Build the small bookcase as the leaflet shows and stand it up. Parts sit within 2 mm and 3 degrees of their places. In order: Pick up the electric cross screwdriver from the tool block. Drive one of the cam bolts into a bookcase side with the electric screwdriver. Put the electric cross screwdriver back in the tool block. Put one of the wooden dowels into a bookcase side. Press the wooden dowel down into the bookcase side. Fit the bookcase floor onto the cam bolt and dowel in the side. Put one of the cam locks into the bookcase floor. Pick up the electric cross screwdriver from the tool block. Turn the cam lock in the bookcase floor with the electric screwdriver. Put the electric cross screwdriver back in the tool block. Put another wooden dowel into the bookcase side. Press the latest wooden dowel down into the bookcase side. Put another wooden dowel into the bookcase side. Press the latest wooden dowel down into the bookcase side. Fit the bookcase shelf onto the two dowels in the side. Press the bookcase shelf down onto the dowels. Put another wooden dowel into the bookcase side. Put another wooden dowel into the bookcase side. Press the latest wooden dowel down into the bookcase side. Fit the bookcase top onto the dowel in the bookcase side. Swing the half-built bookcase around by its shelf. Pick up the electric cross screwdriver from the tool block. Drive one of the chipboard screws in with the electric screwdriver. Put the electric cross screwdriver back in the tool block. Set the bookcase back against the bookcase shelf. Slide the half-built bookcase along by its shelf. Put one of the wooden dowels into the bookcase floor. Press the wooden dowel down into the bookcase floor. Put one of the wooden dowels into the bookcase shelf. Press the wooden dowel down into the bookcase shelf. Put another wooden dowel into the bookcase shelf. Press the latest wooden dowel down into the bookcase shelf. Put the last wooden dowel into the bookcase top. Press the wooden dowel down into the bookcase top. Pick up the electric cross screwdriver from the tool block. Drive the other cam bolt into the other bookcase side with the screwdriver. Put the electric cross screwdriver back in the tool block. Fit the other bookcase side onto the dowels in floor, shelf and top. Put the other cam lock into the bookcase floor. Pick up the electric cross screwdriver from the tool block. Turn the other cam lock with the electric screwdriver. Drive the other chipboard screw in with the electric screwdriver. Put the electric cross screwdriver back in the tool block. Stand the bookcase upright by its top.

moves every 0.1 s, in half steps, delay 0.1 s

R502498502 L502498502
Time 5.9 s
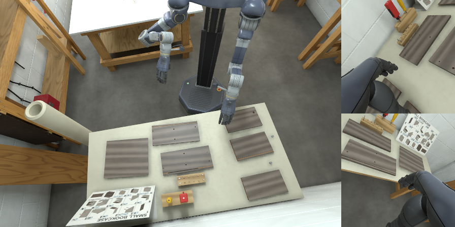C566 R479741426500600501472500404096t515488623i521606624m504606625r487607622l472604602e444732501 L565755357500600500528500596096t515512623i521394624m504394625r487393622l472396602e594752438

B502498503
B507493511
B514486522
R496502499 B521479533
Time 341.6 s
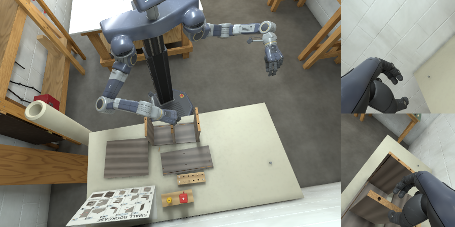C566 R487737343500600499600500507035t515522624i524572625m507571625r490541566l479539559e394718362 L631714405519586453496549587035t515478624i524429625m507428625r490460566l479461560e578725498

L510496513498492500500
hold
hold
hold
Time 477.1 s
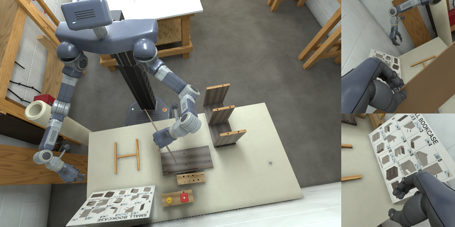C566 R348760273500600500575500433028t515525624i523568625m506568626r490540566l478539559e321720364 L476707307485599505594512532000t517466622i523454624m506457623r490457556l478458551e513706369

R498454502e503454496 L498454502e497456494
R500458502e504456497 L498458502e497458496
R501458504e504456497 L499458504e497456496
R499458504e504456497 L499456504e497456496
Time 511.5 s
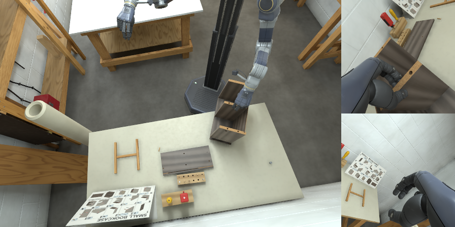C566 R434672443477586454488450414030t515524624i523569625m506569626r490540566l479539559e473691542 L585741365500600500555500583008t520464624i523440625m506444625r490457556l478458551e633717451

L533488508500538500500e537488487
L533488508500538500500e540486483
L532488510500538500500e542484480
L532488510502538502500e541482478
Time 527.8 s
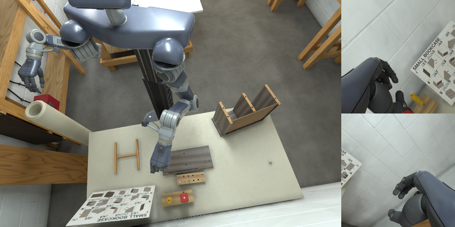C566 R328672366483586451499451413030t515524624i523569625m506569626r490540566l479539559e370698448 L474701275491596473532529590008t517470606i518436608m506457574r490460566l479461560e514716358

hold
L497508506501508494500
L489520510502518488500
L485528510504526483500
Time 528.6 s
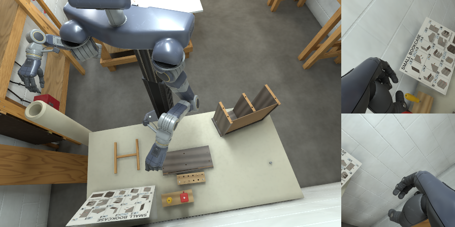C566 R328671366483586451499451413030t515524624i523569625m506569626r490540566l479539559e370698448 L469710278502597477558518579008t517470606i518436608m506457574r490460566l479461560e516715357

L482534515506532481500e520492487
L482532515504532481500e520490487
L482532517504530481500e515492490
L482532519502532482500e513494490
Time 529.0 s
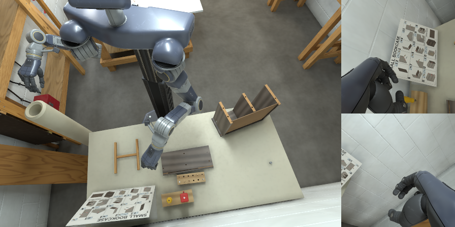C566 R328671366483586451499451413030t515524624i523569625m506569626r490540566l479539559e370698448 L465717281511597479577505563008t517470606i518436608m506457574r490460566l479461560e519713355

L485534520502532482500
L487532520502532482500
L484532518502532482500
L484532518502532482500
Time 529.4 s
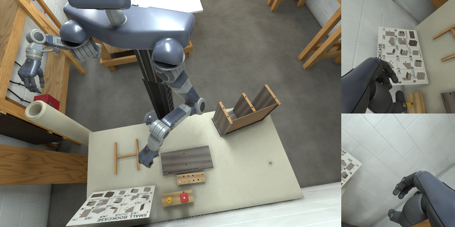C566 R328671366483586451499451413030t515524624i523569625m506569626r490540566l479539559e370698448 L462724285520595476590491542008t517470606i518436608m506457574r490460566l479461560e522712352

L486532518502532482500
L489532520502532482500
L489532522502532484500
L491532521502534484500
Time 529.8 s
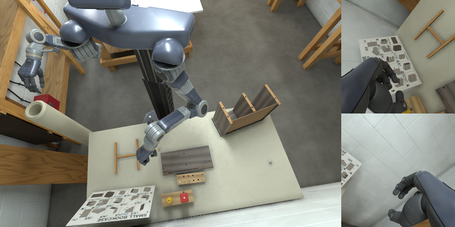C566 R328671366483586451499451413030t515524624i523569625m506569626r490540566l479539559e370698448 L459732289527592472596478519008t517470606i518436608m506457574r490460566l479461560e524710348

L491532521502534484500
L491530521502532484500
L493530521500532484500
L493532521500534484500
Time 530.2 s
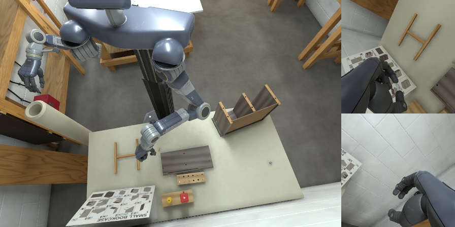C566 R328671366483586451499451413030t515524624i523569625m506569626r490540566l479539559e370698448 L456739293531588465594465495008t517470606i518436608m506457574r490460566l479461560e526708344

L493530521500534484500
L493530521502534484500
L495530521502534484500
L497530521500532486500
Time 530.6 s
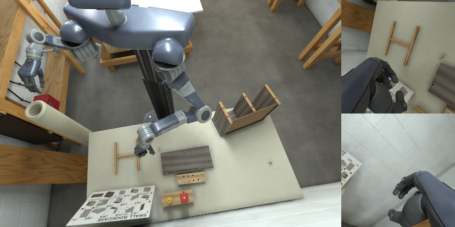C566 R328671366483586451499451413030t515524624i523569625m506569626r490540566l479539559e370698448 L455746297532585457584454471008t517470606i518436608m506457574r490460566l479461560e526706339

L499530520500534486500
L501530520500534484500
L499528520502534486500
L499528520502534486500
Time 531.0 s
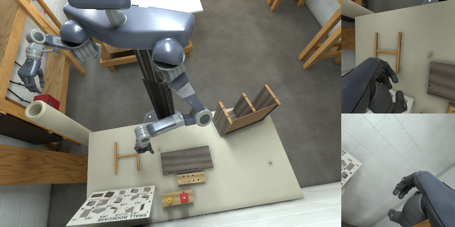C566 R328671366483586451499451413030t515524624i523569625m506569626r490540566l479539559e370698448 L454752301530581449568445451008t517470606i518436608m506457574r490460566l479461560e526703334

L499530520500534486500
L499530520500534484500
L500526518500530486500
L502514512501518492500
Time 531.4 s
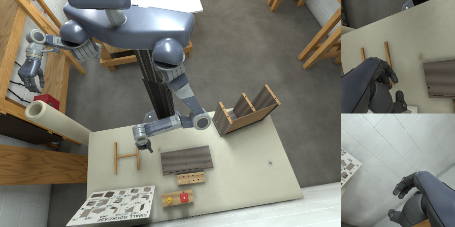C566 R328671366483586451499451413030t515524624i523569625m506569626r490540566l479539559e370698448 L453759304525578442546438436008t517470606i518436608m506457574r490460566l479461560e524702329

L503504506
hold
hold
L501512508501514494500
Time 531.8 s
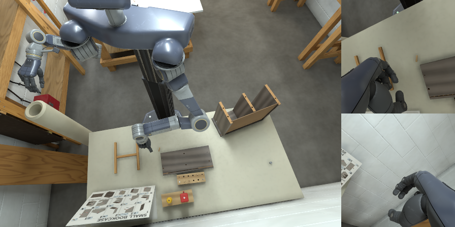C566 R328671366483586451499451413030t515524624i523569625m506569626r490540566l479539559e370698448 L453760305524577441541437434008t517470606i518436608m506457574r490460566l479461560e523701328

L502524514500530488500
L504528518500534486500
L504526518502534486500
L504526518502534484500
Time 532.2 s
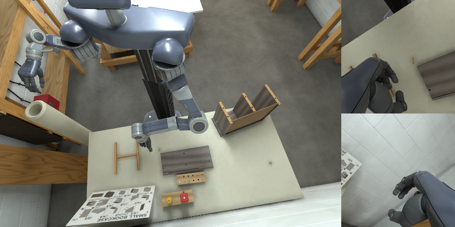C566 R328671366483586451499451413030t515524624i523569625m506569626r490540566l479539559e370698448 L453765308518576438521435427008t517470606i518436608m506457574r490460566l479461560e520700324

L506528517500534484500
L506528517502534486500
L506526515502534486500
L506524513502534484500
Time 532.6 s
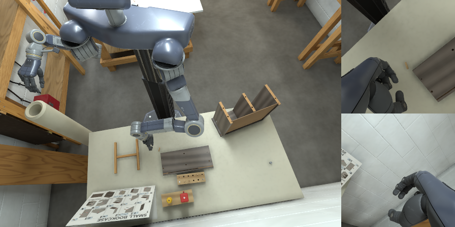C566 R328671366483586451499451413030t515524624i523569625m506569626r490540566l479539559e370698448 L454771311510575435493435424008t517470606i518436608m506457574r490460566l479461560e516699320

L508526513502534484500
L508526513502534484500
L508524511502532484500
L508524511502532484500
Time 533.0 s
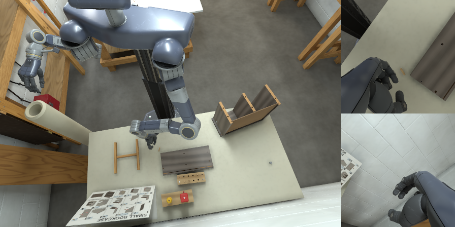C566 R328671366483586451499451413030t515524624i523569625m506569626r490540566l479539559e370698448 L455777313503575434466438429008t517470606i518436608m506457574r490460566l479461560e510698317

L508524511502534486500
L508524511502534486500
L510524511502532484500
L509524509502532482500
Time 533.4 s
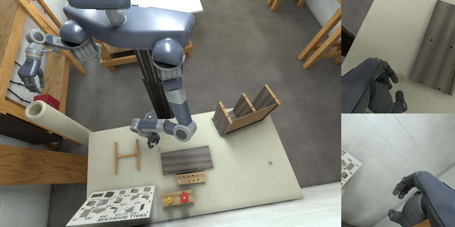C566 R328671366483586451499451413030t515524624i523569625m506569626r490540566l479539559e370698448 L456782315495576435442445440008t517470606i518436608m506457574r490460566l479461560e504698315

L509522507502532482500
L509522505502532482500
L509522505504532481500
L509522507504532481500
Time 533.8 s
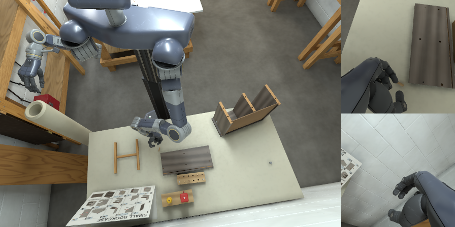C566 R328672366483586451499451413030t515524624i523569625m506569626r490540566l479539559e370698448 L457788316490577438422455457008t517470606i518436608m506457574r490460566l479461560e497698314

L509522507502532482500
L509522505502532482500
L508520503502532482500
L508520501501532480500
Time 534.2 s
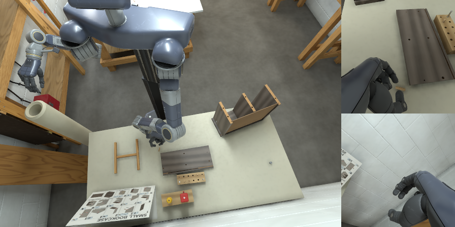C566 R328672366483586451499451413030t515524624i523569625m506569626r490540566l479539559e370698448 L458793317487580442408468477008t517470606i518436608m506457574r490460566l479461560e490699315

L508520499501530480500
L508518499501530480500
L508518499499530478500
L506518499499530478500
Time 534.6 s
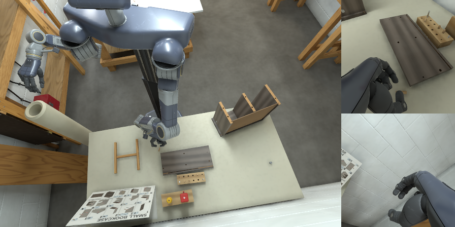C566 R328672366483586451499451413030t515524624i523569625m506569626r490540566l479539559e370698448 L460797317487583445401484500008t517470606i518436608m506457574r490460566l479461560e483701318

L506518499501528480500
L506516499502524484500
L506512499500520488500
L504506499499512492500
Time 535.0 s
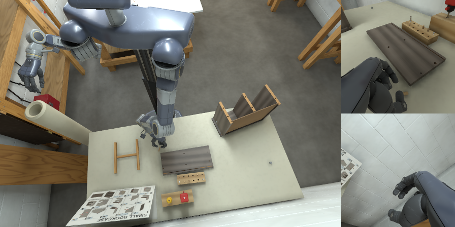C566 R328672366483586451499451413030t515524624i523569625m506569626r490540566l479539559e370698448 L460801317488585448402498520008t517470606i518436608m506457574r490460566l479461560e478703321

hold
hold
L503512504500498502500
L502526502
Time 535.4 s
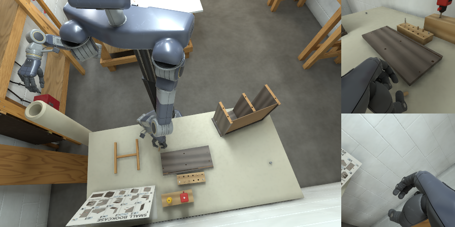C566 R328672366483586451499451413030t515524624i523569625m506569626r490540566l479539559e370698448 L461802317488585448403500523008t517470606i518436608m506457574r490460566l479461560e478704322

L502530502
L502526502
L502520502
L502514502
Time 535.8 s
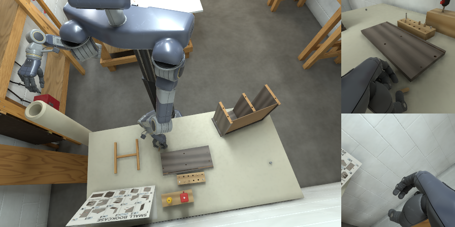C566 R328672366483586451499451413030t515524624i523569625m506569626r490540566l479539559e370698448 L461808317488585448403500522008t517470606i518436608m506457574r490460566l479461560e476706327

L502510502
L502510500
hold
hold
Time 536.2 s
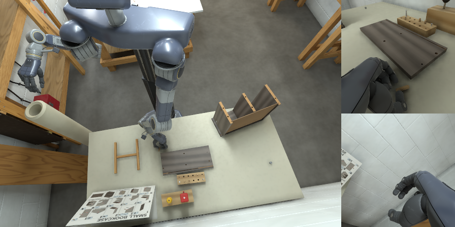C566 R328672366483586451499451413030t515524624i523569625m506569626r490540566l479539559e370698448 L461811317488585448403500522008t518470606i518436607m506457574r490460566l479461560e476707329

hold
Lt500496500i500504500
hold
Lt500496500i501505500
Li501505500
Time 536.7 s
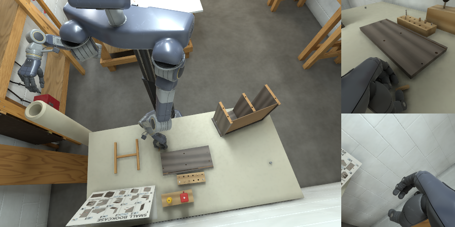C566 R328672366483586451499451413030t515524624i523569625m506569626r490540566l479539559e370698448 L461810317488585448403500522004t518466606i518439608m506457574r490460566l479461560e476707328

Li501505500
Lt500498500i500505500
Lt500498500i500505500
Lt500497500i500505500
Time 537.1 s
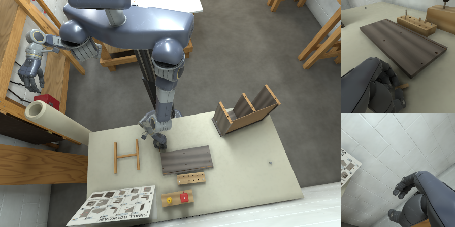C566 R328672366483586451499451413030t515524624i523569625m506569626r490540566l479539559e370698448 L461811317488585448403500522000t518464606i519445608m506457574r490460566l479461560e476707328

Lt500501499i500501499
Lt500498498i500502498m500500498r500500498l500500498
Lm500500497r500500497
Lt501496499i501503499m500500497l500500497
